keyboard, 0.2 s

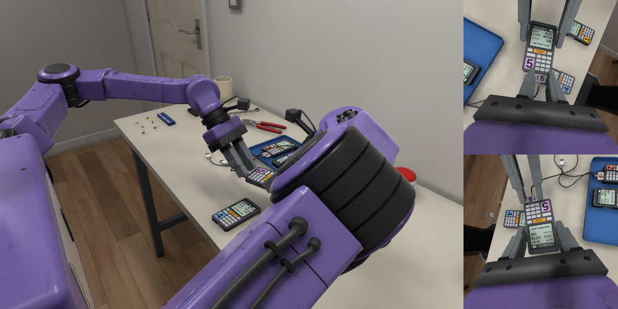R 86 419 606, -51 75 42, 63 0 78, 59. L 16 418 651, 48 79 -38, -63 0 -78, 25. Camera 1299, -2 50 86, 100 4 0

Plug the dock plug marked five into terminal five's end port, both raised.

R> x10 L> x25
